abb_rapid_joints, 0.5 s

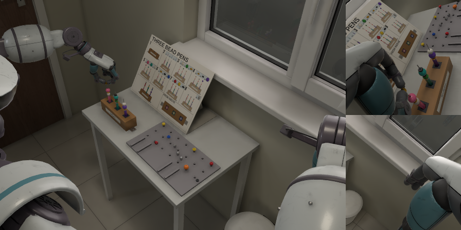R joints 63 103 -20 109 95 -65 16, 594 -582 1175, -1 0 -100, 100 0 -1, 119, tips 21 -14 152, 30 130 154, 6 130 155. L joints 96 66 -74 88 108 -53 -44, 768 390 877, 3 -5 -100, -57 82 -6, 0, tips 24 -44 134, 27 -70 135, 9 -56 80. Torso joints 416. Base. Camera -16 -640 1823, 57 47 -67, 64 -77 0
T_ROB_R: MoveAbsJ [62.7,102.8,-20.0,109.4,95.4,-64.5,16.2], vmax, fine, tool0;
T_ROB_R: g_MoveTo 119.0;
T_ROB_R: Set_thumb [21.3,-13.6,151.9];
T_ROB_R: Set_index [30.0,129.6,153.6];
T_ROB_R: Set_middle [5.7,130.3,154.5];
T_ROB_L: MoveAbsJ [96.1,65.9,-73.9,88.0,108.2,-52.8,-44.5], vmax, fine, tool0;
T_ROB_L: g_MoveTo 0.0;
T_ROB_L: Set_thumb [24.0,-44.0,133.6];
T_ROB_L: Set_index [27.1,-70.4,135.2];
T_ROB_L: Set_middle [8.7,-55.5,79.6];
Set_torso [416.1];
Set_base [0.0,0.0,0.0];

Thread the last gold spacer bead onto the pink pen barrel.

T_ROB_L: MoveAbsJ [95.5,65.7,-73.9,87.7,108.2,-52.3,-44.8], vmax, fine, tool0;
T_ROB_L: Set_thumb [24.8,-47.5,131.9];
T_ROB_L: Set_index [27.8,-67.1,133.7];
T_ROB_L: Set_middle [8.7,-55.6,79.6];
Set_base [-0.1,0.0,0.0];
